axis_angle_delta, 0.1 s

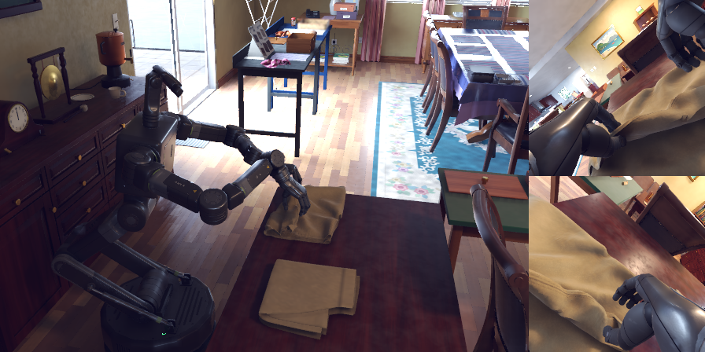R 620 -121 76, -10 1 -100, 99 -14 -10, 45, tips 15 17 124, 21 77 125, 4 77 125, -13 77 122, -28 79 109. L 624 68 65, 47 -7 -88, -87 13 -47, 0, tips 16 -39 125, 21 -53 126, 9 -52 127, -13 -47 122, -27 -49 110. Base. Camera 625 -1789 1026, -6 90 -44, 100 7 0

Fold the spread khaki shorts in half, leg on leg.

right position: 0.1 1.3 -1.4; rotation: 0.07 1.00 0.00 2.2; gripper: 4.4; thumb: 0.0 0.0 0.0; index: 0.0 0.0 0.0; middle: 0.0 -0.1 0.0; ring: 0.0 0.0 0.0; little: 0.0 0.0 0.1
left position: 0.0 0.0 0.0; gripper: 0.0; thumb: 0.3 -3.7 -2.0; index: -0.1 2.0 -0.9; middle: -0.3 1.3 -0.7; ring: 0.0 0.0 0.0; little: 0.0 0.0 0.0
